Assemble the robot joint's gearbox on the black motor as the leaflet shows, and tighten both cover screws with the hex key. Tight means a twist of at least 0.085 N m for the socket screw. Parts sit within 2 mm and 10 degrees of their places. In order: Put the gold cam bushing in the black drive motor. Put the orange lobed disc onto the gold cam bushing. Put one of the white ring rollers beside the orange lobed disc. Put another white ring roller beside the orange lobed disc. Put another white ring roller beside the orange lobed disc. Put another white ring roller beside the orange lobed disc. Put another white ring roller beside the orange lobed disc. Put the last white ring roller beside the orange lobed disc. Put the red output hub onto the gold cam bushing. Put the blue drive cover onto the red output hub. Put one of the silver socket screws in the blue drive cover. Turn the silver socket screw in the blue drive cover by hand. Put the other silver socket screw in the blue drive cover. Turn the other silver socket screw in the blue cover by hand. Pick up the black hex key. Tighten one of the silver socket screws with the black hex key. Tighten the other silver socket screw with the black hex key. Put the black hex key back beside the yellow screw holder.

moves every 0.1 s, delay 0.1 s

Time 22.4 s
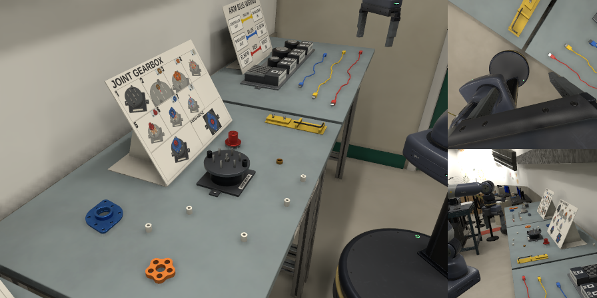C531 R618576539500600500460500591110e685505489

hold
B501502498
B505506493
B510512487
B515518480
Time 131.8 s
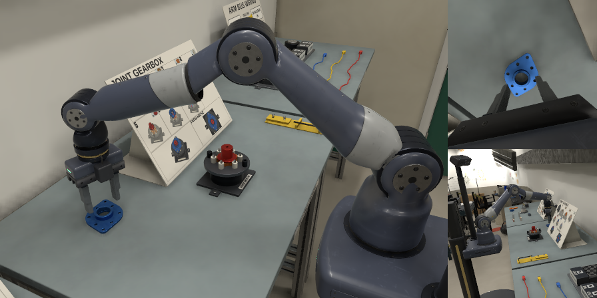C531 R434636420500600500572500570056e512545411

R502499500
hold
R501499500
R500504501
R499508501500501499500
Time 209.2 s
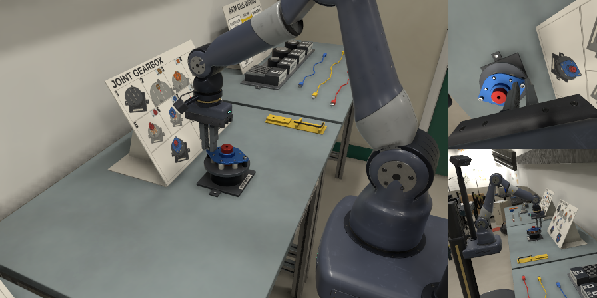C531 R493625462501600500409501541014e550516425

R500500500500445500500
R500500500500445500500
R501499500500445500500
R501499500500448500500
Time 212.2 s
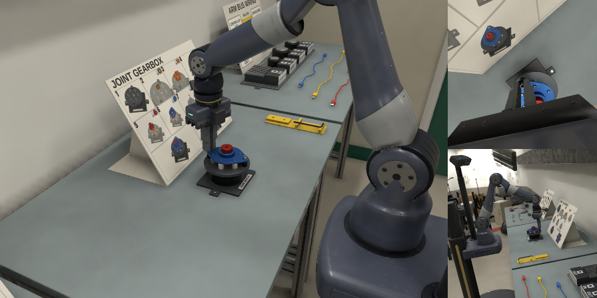C531 R493625462500600500580500560009e550516425

R501500498500556501497
R501500498499555501500
R501500498499554501500
R500500498499556501500
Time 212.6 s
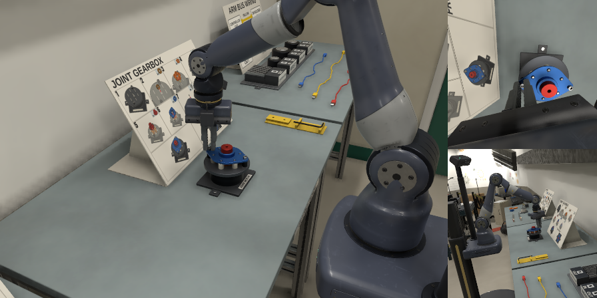C531 R493625462500600501598500481009e550516425

R500500498500555500500
R500500498500555500500
R500500498500555501500
R500500499499556501500
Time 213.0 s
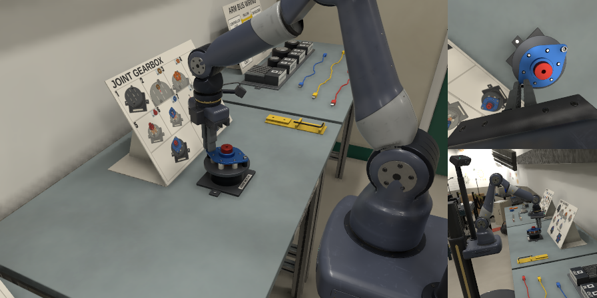C531 R494625462501600501551500414009e550516425

R500500499499556501500
R500500499500552501500
R500500499500532501500
hold
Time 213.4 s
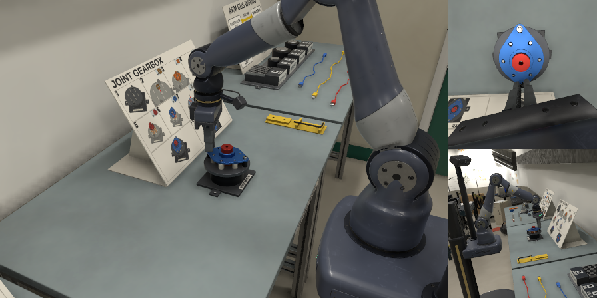C531 R494625462501600500472500404009e550516425

hold
hold
R500500499500498500505
R500500499500493500500
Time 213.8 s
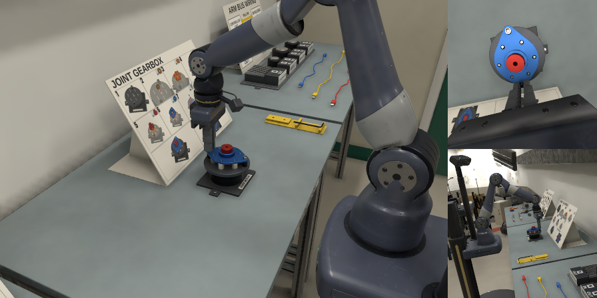C531 R493625462500600500463500407009e550516425

R500500499500474500500
R501499500500455500500
R501499500500447500500
R501500500500444500500
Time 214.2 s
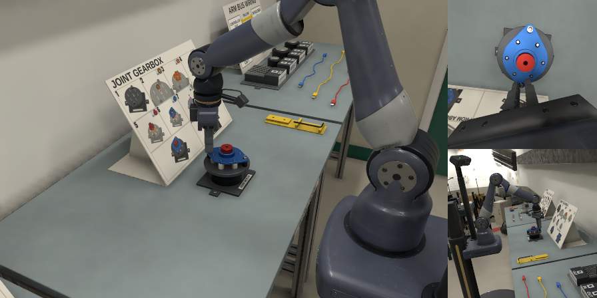C531 R493625462500600500520500402014e550516425

R500500500500445500500
R500499500500445500500
R501499500500445499500
R501499500500444499500
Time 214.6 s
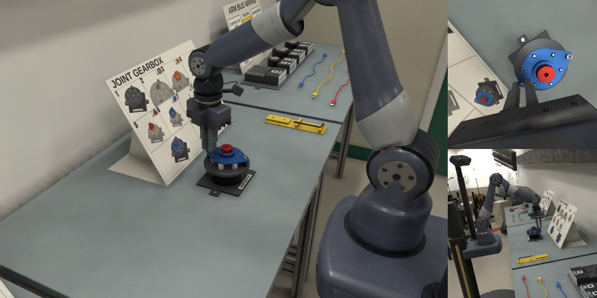C531 R493625462500600500580500440014e550516425

R501500500500444500500
R501500500500445500500
R501499500500445499500
R500499500500444499500
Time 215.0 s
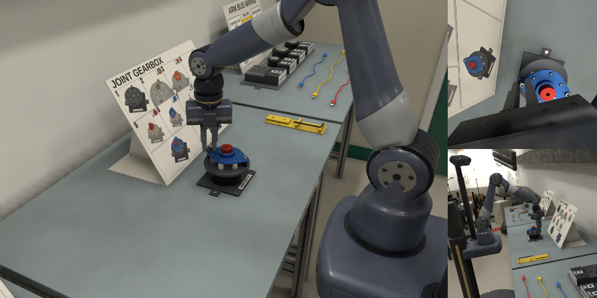C531 R493625462500600500595500530014e550516425

R501500500500445500500
R501500500500444500500
R501499500500444500500
R500499500500444499500
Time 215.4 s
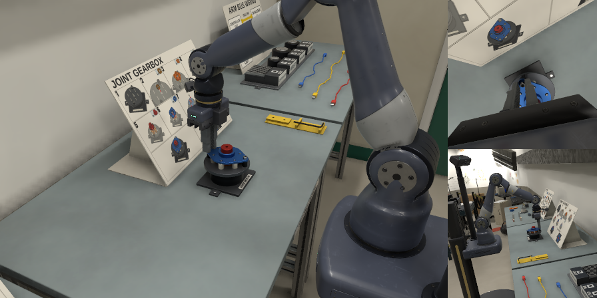C531 R493625462500600500542500591014e551516425

R501500500500444499500
R501500500500444500500
R501500500500444500500
R501499500500445500500
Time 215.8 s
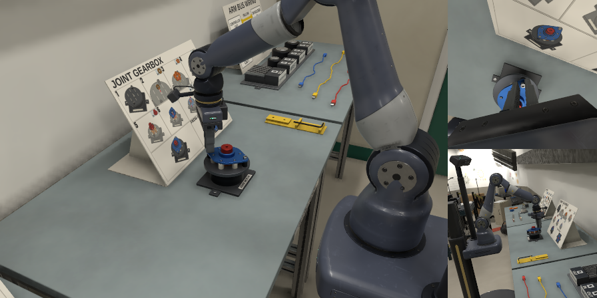C531 R493625462500600500470500595014e550516425

R500499500500444499500
R500499500500444500500
R501500500500444500500
R502500500500445500500
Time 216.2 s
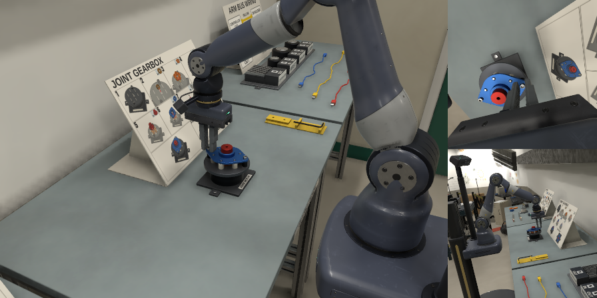C531 R493625462500600500409500541014e550516425

R501499500500444500500
R500499500500445500500
R500500500501445500500
R501500500501449500500
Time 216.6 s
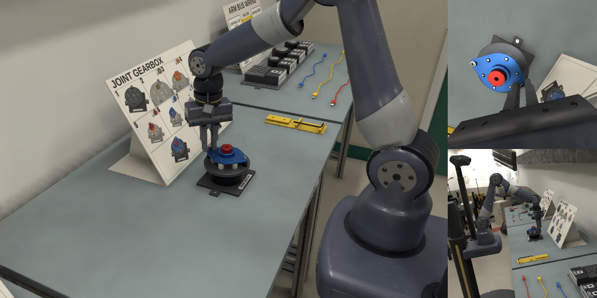C531 R493625462500600500408500460014e550516425

R501499500500468500500
R501499500500488500500
R501500500500498500500
hold
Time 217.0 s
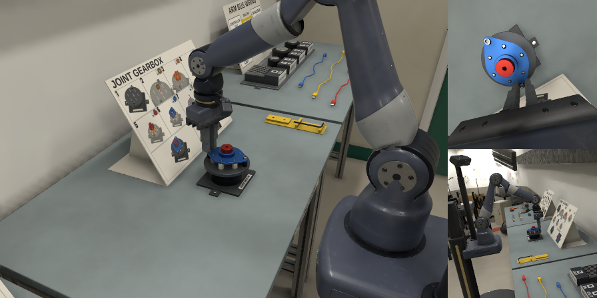C531 R493625462500600500431500427014e550516425

R501500500500501500493
R500499500500502500500
R500499499500507500500
R500499500500526500500
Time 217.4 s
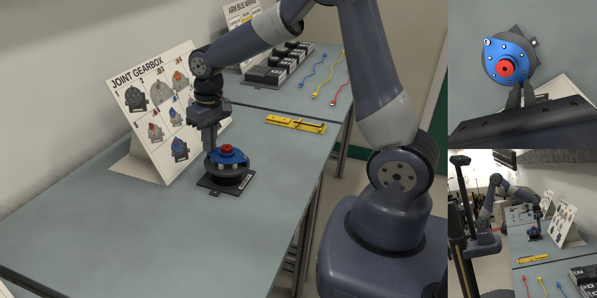C531 R494625462501600500429501429009e550516425

R500499500500545501497
R500499500500554501497
R500499500500555501497
R500499500500555501497
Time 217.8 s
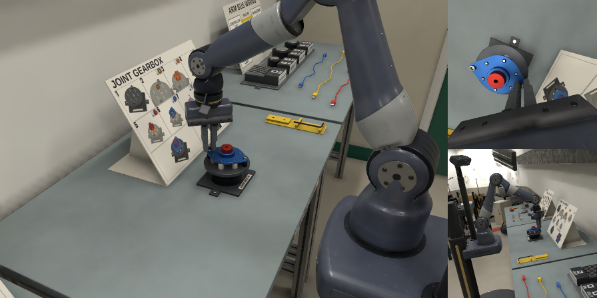C531 R493625462500600500401500488009e550516425

R501499500500556501500
R501499500500556500500
R501499500500555500500
R501500499500555501500
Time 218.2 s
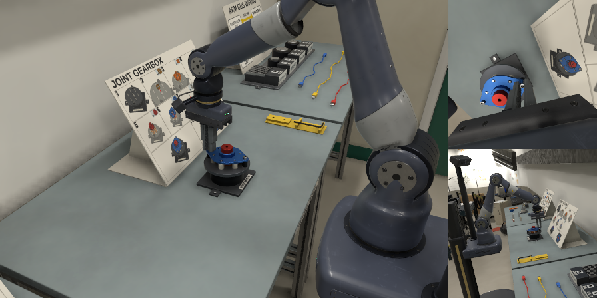C531 R493625462501600500425500567009e550516425

R501500499500554501500
R501500499499556500500
R501500499499555500500
R501500499500555501500
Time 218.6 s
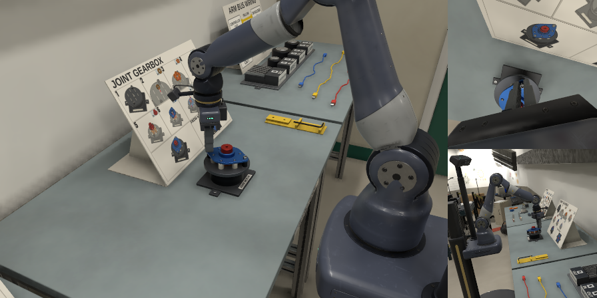C531 R493626462500600500499500600009e550516425

R501500499500555501500
R501500499499556500500
R501500499499555500500
R501500498500556501500
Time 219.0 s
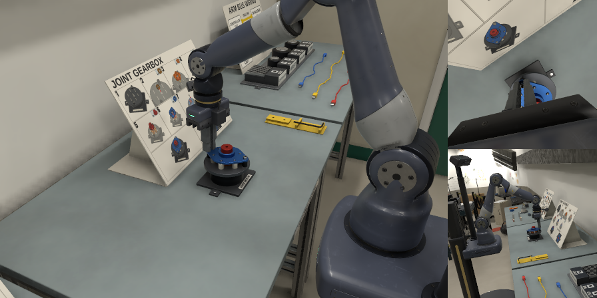C531 R493626462500600500574499567009e550516425

R501500498500555501500
R501500498499555501500
R501500498499555500500
R501500498499556500500
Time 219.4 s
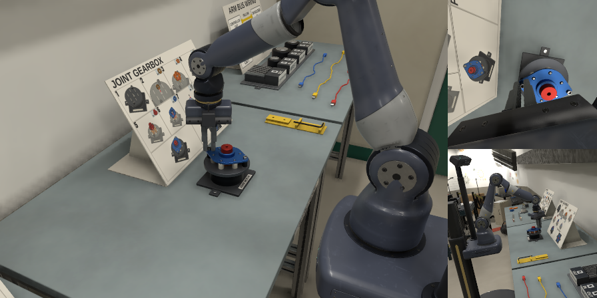C531 R493626462500600501600500490009e550516425

R500500498500555501500
R500500498500555501500
R500500498499556501500
R500500498499555501500
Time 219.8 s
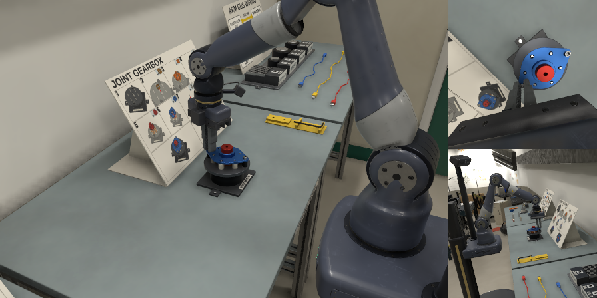C531 R494626462501600501560500420009e550516425

R500500498500556501500
R500500499500555501500
R500500499500551501500
R500500499500533500500
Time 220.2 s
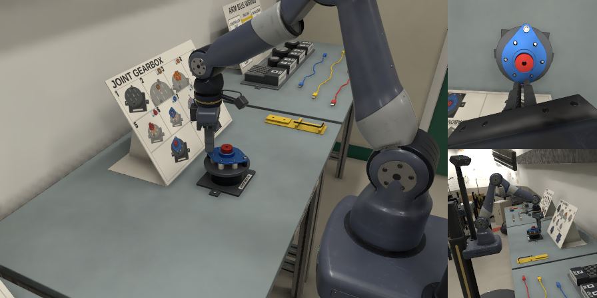C531 R494626462500600501481501402009e550516425

hold
hold
hold
R500500499499498501505
R500500499499493501500
